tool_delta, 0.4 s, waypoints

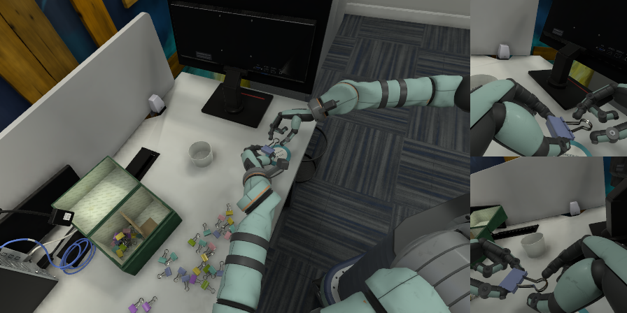R 56 579 439, -53 50 -68, -78 2 63, 14, tips 13 21 104, 13 58 105, 5 37 62. L 22 577 400, 55 53 65, 77 0 -64, 14, tips 13 -20 104, 12 -57 106, 6 -37 53. Camera 676, -9 83 56, 99 11 0

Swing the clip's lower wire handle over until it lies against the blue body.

R500501499497500502501t500500500i500500500m500500500 L500500500500500500486t501486496i502514496m500500500
